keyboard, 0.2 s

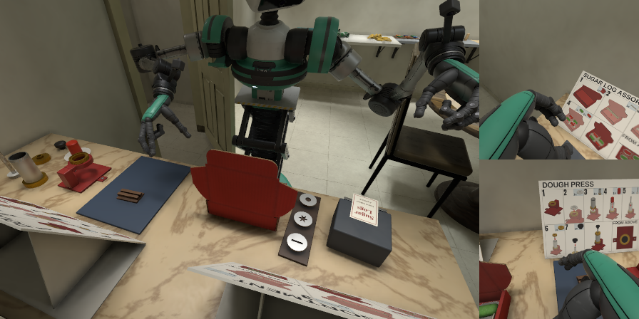R -196 342 528, 43 82 -39, -68 1 -73, 96, tips 15 -12 123, 24 106 124, 7 106 125, -10 41 66, -22 39 59. L 381 199 397, -66 61 -43, -54 1 84, 34, tips 15 -22 124, 24 -71 126, 6 -71 125, -10 -40 66, -21 -39 60. Base. Camera 512, 0 61 80, 100 0 0

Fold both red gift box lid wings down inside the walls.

L> d1 B -15 28 4.0
